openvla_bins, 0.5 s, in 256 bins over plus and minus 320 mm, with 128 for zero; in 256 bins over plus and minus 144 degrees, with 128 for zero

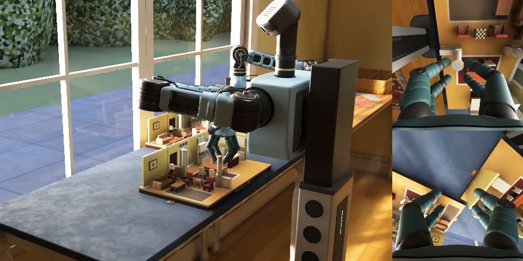R 170 -97 2127, -2 96 27, -4 26 -96, 57, tips 19 -36 131, 19 37 131, -19 36 131, -19 -36 131. L 91 93 1780, -2 97 25, -83 -15 53, 23, tips 18 20 131, 19 -20 131, -19 -20 131, -19 20 131. Base. Camera 671, 1 -96 -27

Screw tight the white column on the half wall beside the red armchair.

128 128 128 128 128 128 130 128 128 128 128 128 128 128 128 128 128 128 128 122 128 128 129 90 118 19 128 125 128 128 131 128 128 131 128 128 125 128 128 128 128
